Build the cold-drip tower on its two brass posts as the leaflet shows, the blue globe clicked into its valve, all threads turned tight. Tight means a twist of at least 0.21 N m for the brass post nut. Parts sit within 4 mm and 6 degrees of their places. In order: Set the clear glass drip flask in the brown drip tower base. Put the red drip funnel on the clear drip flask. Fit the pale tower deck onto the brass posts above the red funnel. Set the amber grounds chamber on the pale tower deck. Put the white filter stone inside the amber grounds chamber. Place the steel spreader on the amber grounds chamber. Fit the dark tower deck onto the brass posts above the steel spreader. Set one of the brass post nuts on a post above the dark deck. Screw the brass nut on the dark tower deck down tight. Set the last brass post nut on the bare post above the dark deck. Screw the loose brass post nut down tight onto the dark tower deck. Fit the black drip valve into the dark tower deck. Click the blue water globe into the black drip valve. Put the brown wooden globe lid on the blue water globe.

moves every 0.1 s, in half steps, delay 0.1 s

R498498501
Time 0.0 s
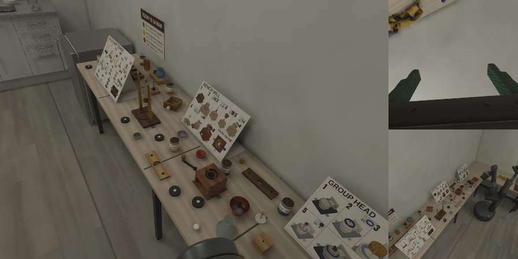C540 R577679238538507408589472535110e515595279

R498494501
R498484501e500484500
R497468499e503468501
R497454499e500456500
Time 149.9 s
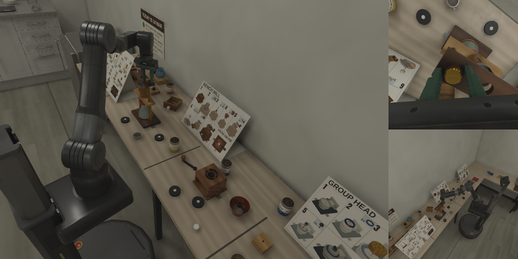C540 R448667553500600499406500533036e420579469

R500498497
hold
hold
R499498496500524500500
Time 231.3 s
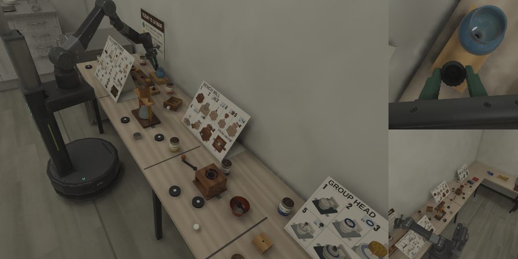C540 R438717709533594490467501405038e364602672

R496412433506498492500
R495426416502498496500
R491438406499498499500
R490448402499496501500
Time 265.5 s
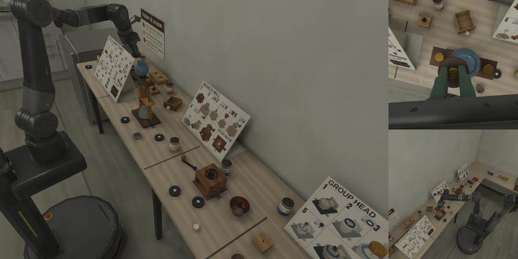C540 R433635569523593530579500438016e362563480

R526504490
R509500495
hold
hold
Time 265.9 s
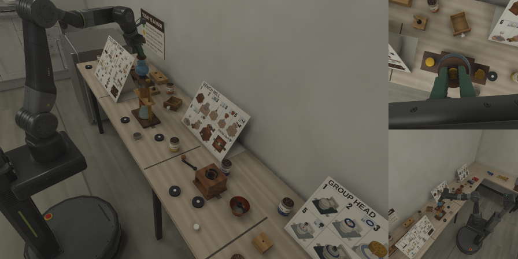C540 R438636568523593530579500438016e365564482

R497508497
R496516496
R499518496
R499516496497498500500
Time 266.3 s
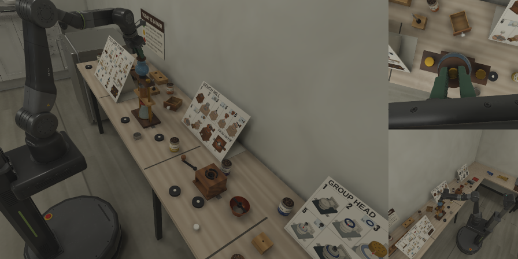C540 R438638568523592530579500438016e365564482

R497516497
R499514499500500500500
hold
hold
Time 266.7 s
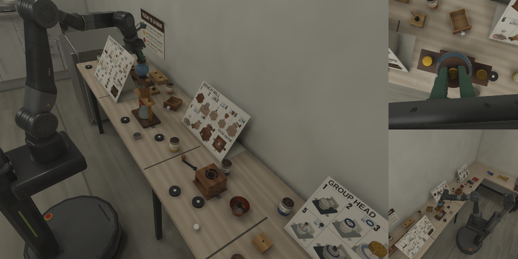C540 R438642568523593529579500439016e365564483

hold
R497500497500500500540
R497500497500500500540
R497498497500500500540
R499500499500500500527
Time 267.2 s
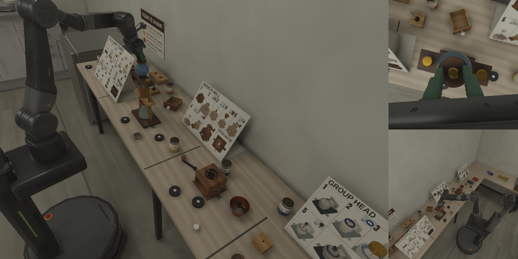C540 R438642568523593529579500439041e365564483

hold
hold
R497490494
R495476491
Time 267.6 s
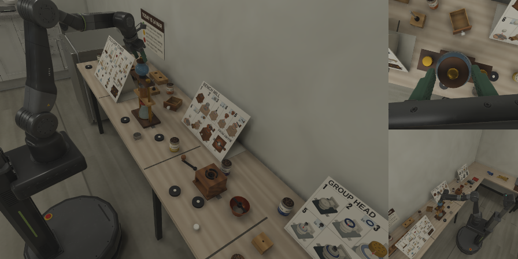C540 R438642568523593529579500439058e365564483

R483468481
R469470466
R452476449
R438484434
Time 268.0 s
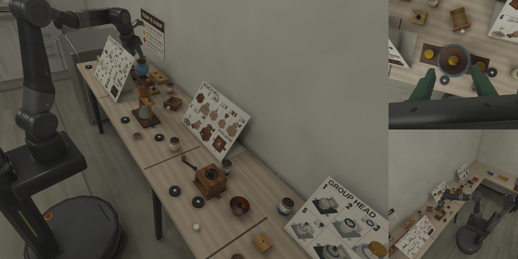C540 R433636563523593529579500439058e362562478

R429488427
R428488425
R432490430
R441492437
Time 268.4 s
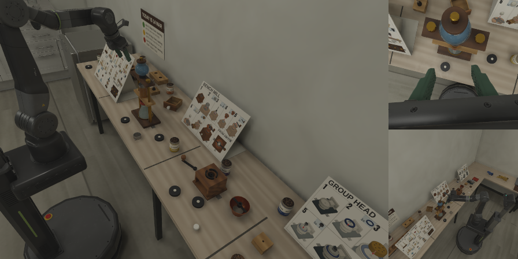C540 R419634548524593530579500439058e352558461

R453494451
R466494466
R481496479
hold
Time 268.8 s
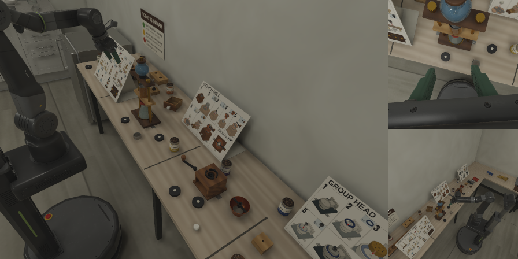C540 R410632538523593530579500439058e345557448

hold
hold
R500500500
hold
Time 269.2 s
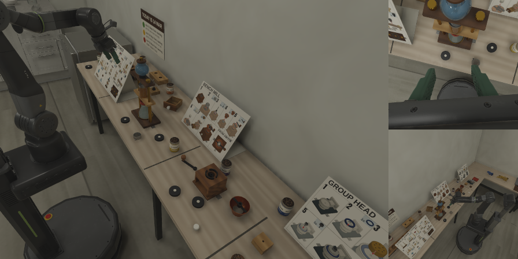C540 R409632538523593529579500439058e344557447

R500500500
hold
hold
R500500500
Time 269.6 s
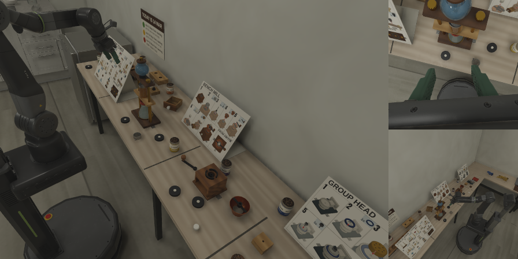C540 R409632538523593529579500439058e344557447

hold
hold
hold
hold
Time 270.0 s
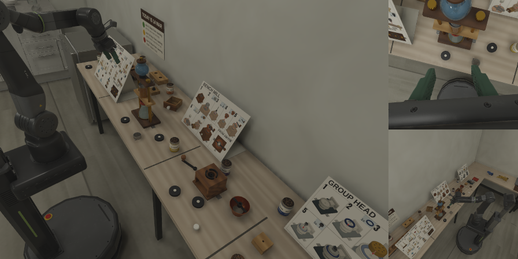C540 R409632538523593529579500439058e344557447

done
